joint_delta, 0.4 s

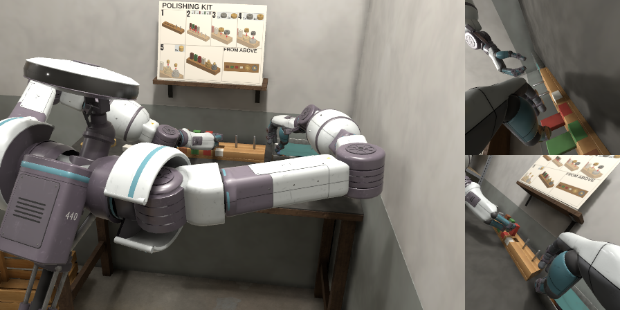R joints -47 121 79 89 127 -32 -40, 882 -249 909, 24 29 -93, 60 71 38, 25, tips 21 35 153, 30 80 155, 5 81 154. L joints 139 36 -119 117 -3 -55 31, 848 27 892, 93 27 -26, -28 96 0, 35, tips 21 -30 153, 29 -86 155, 6 -86 155. Torso joints 272. Base. Camera -619 -655 1582, 84 33 -43, 37 -93 3

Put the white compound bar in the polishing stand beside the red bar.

R496501500498501502497500t500500500m501501500 L531524503535615470505513t500506500i500494500m500495499 T503 B500500500
